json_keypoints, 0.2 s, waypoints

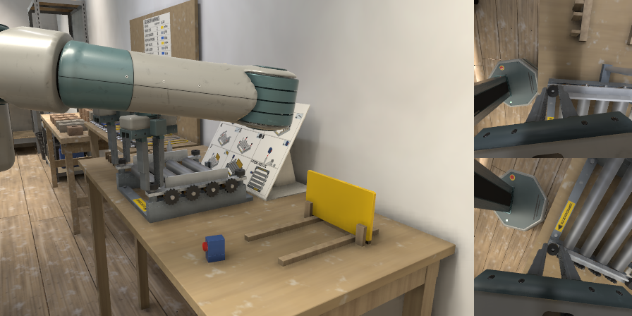R 398 -132 97, -1 0 -100, 99 11 -1, 29. L 448 143 96, 0 0 -100, 100 3 0, 27. Base. Camera -27 -907 375, 65 72 -24, 74 -67 1
{"right": {"points": [399.1, -131.7, 217.0, 374.3, -134.3, 97.2, 422.6, -128.8, 96.9]}, "left": {"points": [448.0, 142.9, 216.5, 471.9, 143.5, 96.6, 424.8, 142.0, 96.4]}, "base": [0.0, 0.0, 0.000]}

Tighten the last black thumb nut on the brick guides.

{"right": {"points": [399.0, -132.9, 216.4, 381.1, -122.6, 96.5, 415.8, -142.2, 96.3]}, "left": {"points": [448.8, 142.6, 215.7, 465.0, 131.3, 95.7, 432.7, 153.2, 95.6]}, "base": [-0.1, -0.1, 0.000]}
